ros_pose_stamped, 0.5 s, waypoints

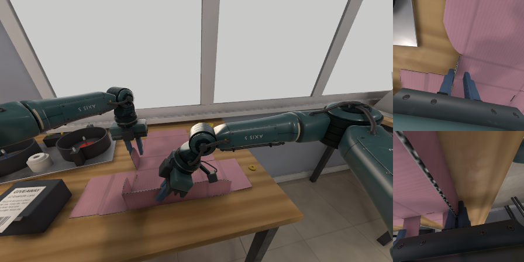R 396 25 846, 2 56 -83, -100 2 -1, 3. L 593 113 861, -1 -3 -100, 0 -100 3, 23. Base. Head -12 30. Camera 118 -19 1204, 85 -18 -50, -21 -98 0
right_pose: {position: {x: 0.3959, y: 0.0252, z: 0.8461}, orientation: {x: -0.673, y: 0.681, z: 0.200, w: 0.211}}
right_gripper: {position: 0.0026}
left_pose: {position: {x: 0.5933, y: 0.1133, z: 0.8605}, orientation: {x: 1.000, y: -0.002, z: -0.003, w: 0.014}}
left_gripper: {position: 0.0228}
base: {forward: 0.0000, left: 0.0000, turn_left: 0.000}
head: {pan: -0.207, tilt: 0.524}

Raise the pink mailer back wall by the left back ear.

right_pose: {position: {x: 0.3942, y: 0.0245, z: 0.8437}, orientation: {x: -0.677, y: 0.680, z: 0.198, w: 0.199}}
right_gripper: {position: 0.0000}
left_pose: {position: {x: 0.5934, y: 0.0614, z: 0.8413}, orientation: {x: 1.000, y: -0.002, z: 0.000, w: -0.003}}
left_gripper: {position: 0.0378}
base: {forward: -0.0001, left: 0.0000, turn_left: 0.000}
